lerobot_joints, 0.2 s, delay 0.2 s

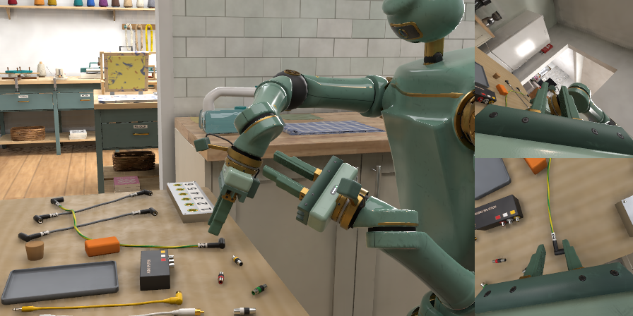R joints 114 -12 -104 64 -127 90 -126, 622 91 849, 39 -2 -92, -4 -100 0, 34. L joints 13 5 20 133 -105 51 -27, 530 223 994, 78 -50 38, -62 -51 60, 24. Torso joints 177. Camera 687 1070 1192, -11 -97 -21, -99 11 1
{"right_j1.pos": 114.2, "right_j2.pos": -11.6, "right_j3.pos": -104.0, "right_j4.pos": 64.0, "right_j5.pos": -127.0, "right_j6.pos": 90.1, "right_j7.pos": -125.8, "right_grip.pos": 31, "left_j1.pos": 13.3, "left_j2.pos": 4.7, "left_j3.pos": 20.3, "left_j4.pos": 132.6, "left_j5.pos": -104.5, "left_j6.pos": 50.6, "left_j7.pos": -26.9, "left_grip.pos": 22, "t1.pos": 176.9}

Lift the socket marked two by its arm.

{"right_j1.pos": 110.6, "right_j2.pos": -12.8, "right_j3.pos": -105.7, "right_j4.pos": 60.1, "right_j5.pos": -127.8, "right_j6.pos": 87.3, "right_j7.pos": -126.2, "right_grip.pos": 31, "left_j1.pos": 13.2, "left_j2.pos": 4.7, "left_j3.pos": 20.4, "left_j4.pos": 132.6, "left_j5.pos": -104.5, "left_j6.pos": 50.6, "left_j7.pos": -26.9, "left_grip.pos": 22, "t1.pos": 176.8}
